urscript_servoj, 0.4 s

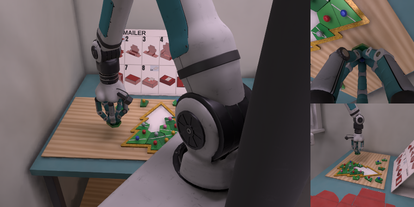R joints 19 27 120 0 33 -44, 488 -142 872, 0 0 -100, 90 43 0, 10, tips 0 -12 147, 12 -4 147, 8 10 147, -8 11 146, -13 -4 147. Torso joints 678. Base. Camera -73 354 1412, 51 -67 -55, -80 -60 0
servoj([0.3244, 0.4741, 2.0890, 0.0048, 0.5775, -0.7761])
rq_move(239)
set_thumb([0.000, -0.012, 0.147])
set_index([0.012, -0.004, 0.147])
set_middle([0.008, 0.010, 0.147])
set_ring([-0.008, 0.011, 0.146])
set_little([-0.013, -0.004, 0.147])
set_torso([0.678])
set_base([0.000, 0.000, 0.0000])

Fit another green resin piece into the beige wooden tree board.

servoj([0.5164, 0.4531, 2.1500, -0.0015, 0.5399, -0.3443])
rq_move(255)
set_thumb([0.000, -0.008, 0.145])
set_index([0.005, -0.002, 0.143])
set_middle([0.004, 0.005, 0.143])
set_ring([-0.005, 0.006, 0.144])
set_little([-0.007, -0.002, 0.144])
set_base([0.000, 0.000, -0.0001])
